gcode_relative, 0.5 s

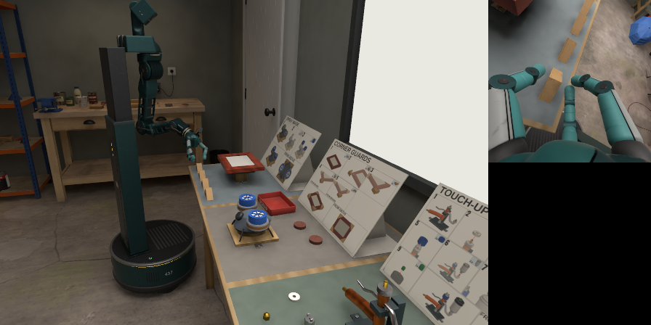R 162 -347 71, -23 -75 -62, -95 30 0, 34, tips 0 -52 152, 10 6 153, -10 6 153. Base. Camera -483 -1852 609, 51 80 -33, 85 -53 0

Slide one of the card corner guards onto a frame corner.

G91 G1 X2.1 Y-0.3 Z-24.3 A0.0 B0.0 C-0.5 S34.1
